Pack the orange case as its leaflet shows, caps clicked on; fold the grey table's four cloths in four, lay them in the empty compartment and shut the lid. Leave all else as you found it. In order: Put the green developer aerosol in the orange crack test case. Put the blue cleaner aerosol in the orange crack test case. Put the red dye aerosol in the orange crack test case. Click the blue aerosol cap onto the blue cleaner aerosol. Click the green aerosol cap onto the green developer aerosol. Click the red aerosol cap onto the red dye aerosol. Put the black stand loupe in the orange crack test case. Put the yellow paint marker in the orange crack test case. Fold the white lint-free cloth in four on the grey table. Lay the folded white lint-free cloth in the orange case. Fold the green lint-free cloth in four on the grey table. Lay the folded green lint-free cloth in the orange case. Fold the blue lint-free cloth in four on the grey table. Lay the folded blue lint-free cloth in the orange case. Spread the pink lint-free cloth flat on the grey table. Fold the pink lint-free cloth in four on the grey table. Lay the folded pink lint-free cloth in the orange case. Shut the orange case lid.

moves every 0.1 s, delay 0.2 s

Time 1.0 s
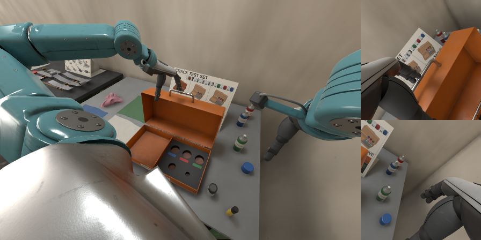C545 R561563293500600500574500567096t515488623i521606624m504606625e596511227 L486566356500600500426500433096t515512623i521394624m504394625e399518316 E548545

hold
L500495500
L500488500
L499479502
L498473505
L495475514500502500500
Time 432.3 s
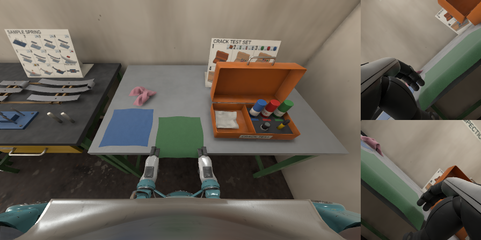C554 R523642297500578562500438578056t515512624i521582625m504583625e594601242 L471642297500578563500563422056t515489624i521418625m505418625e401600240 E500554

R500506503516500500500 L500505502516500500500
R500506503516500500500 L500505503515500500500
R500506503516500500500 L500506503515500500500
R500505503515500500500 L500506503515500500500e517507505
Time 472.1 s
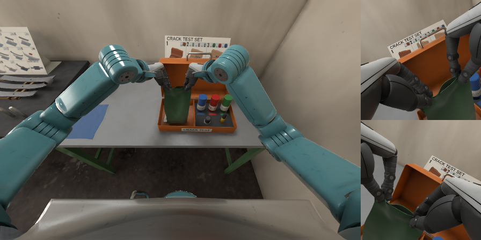C554 R505580350464593510489486598000t515538625i519551626m505551626e575582289 L485580350535593510490515402000t516460625i525451625m504449625e406570290 E500554

R501514513498500500500 L500514513497500500500
R501514513497500500500 L500514513497500500500
R500514513497500500500 L500514514497500500500
R500513514498500500500 L499514514498500500500
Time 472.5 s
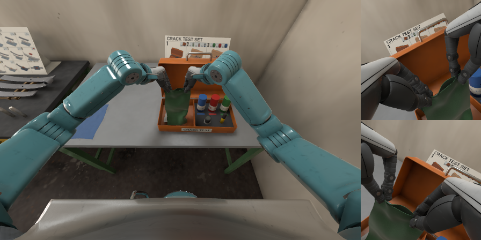C554 R505586355464593506489489599000t515538625i519551626m505551626e574582289 L485586355535593507490511401000t516460625i525451625m504449625e408571290 E500554

R500513514498500500500 L499513514498500499500
R500513514498500500500 L500514514498500500500
R500514514498500500500 L500514514498499500500
R500514514 L500513514
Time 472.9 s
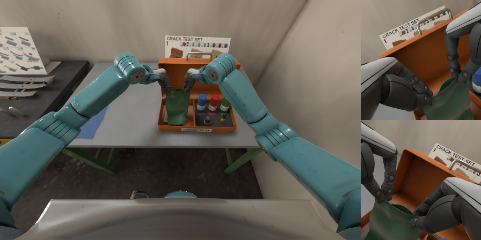C554 R505592361464593503489493599000t515538625i519551626m505551626e572582290 L484592361536593503490507401000t516460625i525451625m504449625e410572291 E500554

R500513514499500500500 L499513514499500500500
R500513515498501500500 L499513514498500500500
R501513515 L500513515
R501513515499500500500 L500513515499500500500
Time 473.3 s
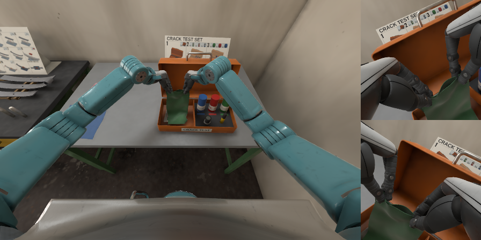C554 R504598367464593500488495599000t515538625i519551626m505551626e569581291 L484598367536593501490505401000t516460625i525451625m504449625e414572292 E500554

R501513514499500500500 L500513514499500500500
R500512513498500500500 L499512514498500500500
R500511512 L499511512
R500509510499500500500 L500509510
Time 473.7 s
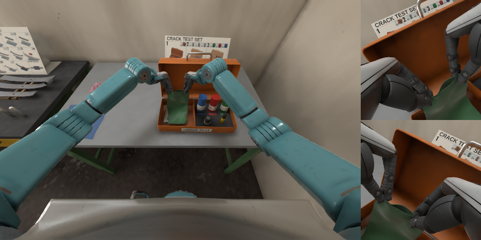C554 R505604373464593498489498599000t515538625i519551626m505551626e566579293 L484604373536593498490502401000t516460625i525451625m504449625e418572294 E500554

R501506507 L500506507500500500500
R500503504 L499503504
R500501501
L500500500
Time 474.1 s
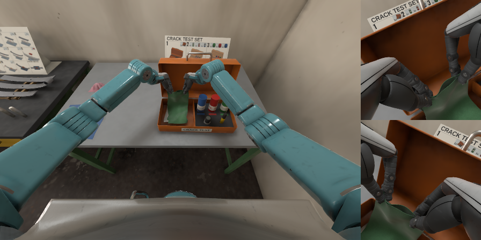C554 R505607377464593496489500599000t515538625i519551626m505551626e563577294 L484608377536593497490500401000t516460625i525451625m504449625e422571295 E500554

R501500500
hold
hold
R500501496 L500501496
R500502492501500500500 L500502492501500500500e492502497
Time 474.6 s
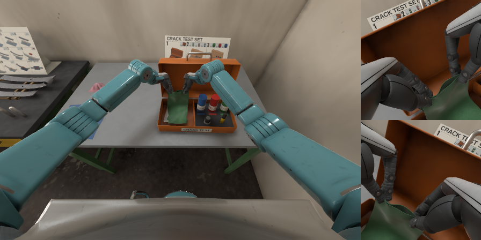C554 R504608378464593496489500599000t515538625i519551626m505551626e563577295 L484608378536593497490501400000t516460625i525451625m504449625e422571296 E500554

R501503488502500500500 L500503488
R501504485503500500500 L500504485502500500500
R501505483503500500500 L500505483503500500500
R500506481503500500500 L500505482503500500500
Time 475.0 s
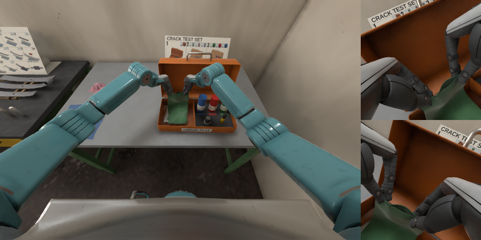C554 R505609374464593498489498599000t515538625i519551626m505551626e565580292 L485609374536593498490502401000t516460625i525451625m504449625e420572294 E500554

R500507481502500500500 L500507481503500500500
R501508482502500500500e511511488 L500508481
R501508483 L500509483501500500500
R501510483 L500510483501500500500
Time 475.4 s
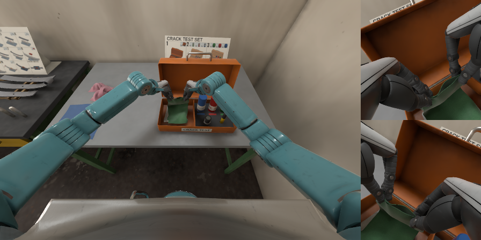C554 R505611366464593502489494599000t515538625i519551626m505551626e569586287 L485611366536593503490507401000t516460625i525451625m504449625e415577289 E500554

R500511484 L500511483
R500512484501500500500 L500512484
R501512485 L500512485
R501513485 L500513485501500500500
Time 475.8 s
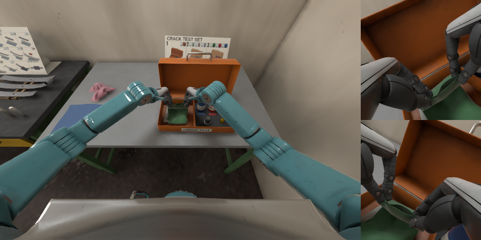C554 R505616359464593503489492599000t515538625i519551626m505551626e572590282 L485615359536593504491508401000t516460625i525451625m504449625e412581284 E500554

R501513486 L500514486500500500500
R500514487499500500500 L500514487
R500515488 L500514488499501500500
R500515488498499500500 L500515488498501500500
